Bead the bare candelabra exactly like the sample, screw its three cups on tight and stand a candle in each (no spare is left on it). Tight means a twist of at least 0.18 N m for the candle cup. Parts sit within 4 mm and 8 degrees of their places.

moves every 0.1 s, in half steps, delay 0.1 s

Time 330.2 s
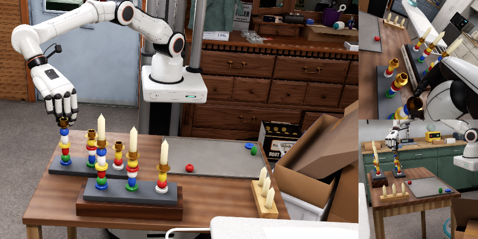C527 R418670569506600499578495438014t511542677i530591678m509564599r486559588l469558580e451597663

Rt489510500i510491500
Rt498510500i502491499
Rt506511499i496489498
Rt510512499i494489497
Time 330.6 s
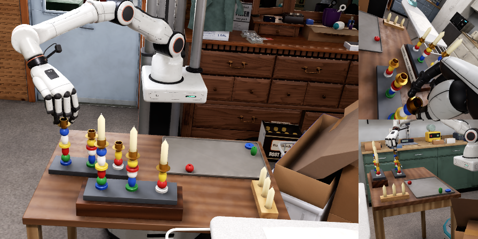C527 R417670569506600499578495438000t502552677i538579677m509564599r486559588l469558580e451597663

Rt511507499i496494498
Rt511506499i496495498
Rt512506499i496496498
Rt513507498i495496497
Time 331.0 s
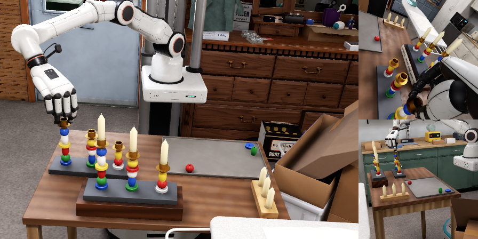C527 R417670569506600499578495438001t505550677i534581678m509564599r486559588l469558580e451597663

Rt513507498i494495497
Rt514508497i493495497
Rt513509497i493493497
Rt512511497i494492497
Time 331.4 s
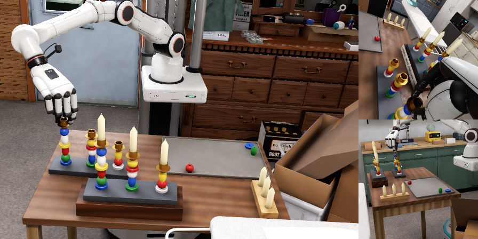C527 R418670569506600499578495438007t514546677i527585678m509564599r486559588l469558580e451597663

Rt510512497
Rt503500500i497502500
Rt501497499i499505500
Rt499496499i500505500
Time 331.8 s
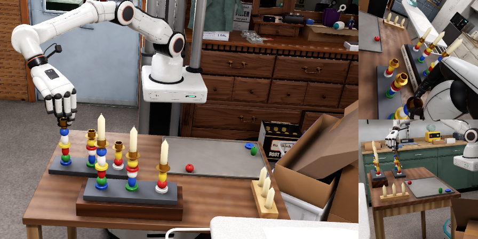C527 R418670569506600499578495438011t520544677i522589678m510564599r486559588l469558580e451597663

Rt494498500i505503500
Rt488502500i512499500
Rt484507500i516493500
Rt486510500i513491500
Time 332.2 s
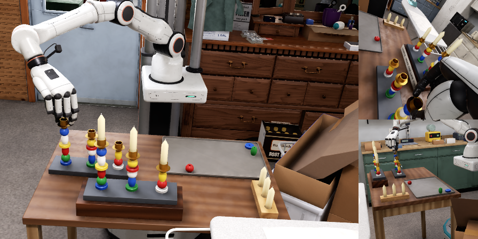C527 R418670569506600499578495438011t508544676i534589678m509564599r486559588l469558580e451597663

Rt494510500i505491500
Rt503510499i498490498
Rt509511499i494489497
Rt511508500i495493498
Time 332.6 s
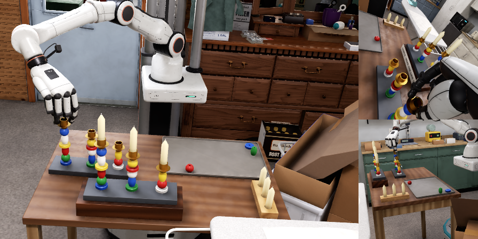C527 R417670569506600499578495438000t502553676i537578677m509564599r486559588l469558580e451597663

Rt511507500
Rt511506499i496495498
Rt512506498i495495497
Rt513507498i494495497
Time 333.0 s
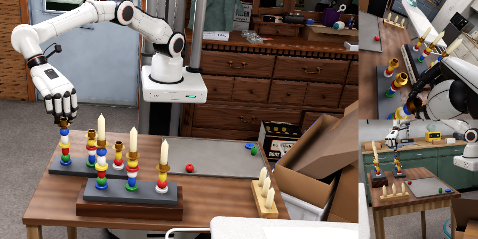C527 R418670569506600499578495438002t506549677i534581678m509564599r486559588l469558580e451597663

Rt513508498i493495497
Rt513509497i493494497
Rt513510497i494493497
Rt512511496i496492497
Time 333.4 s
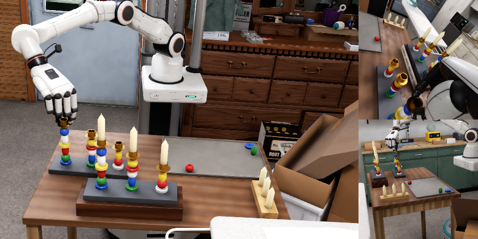C527 R418670569506600499578495438008t515545677i526586678m509564599r486559588l469558580e451597663

Rt505500500i496502500
R502498502t502498500i498504500
Rt500496500i499505500
Rt497497500i503504500
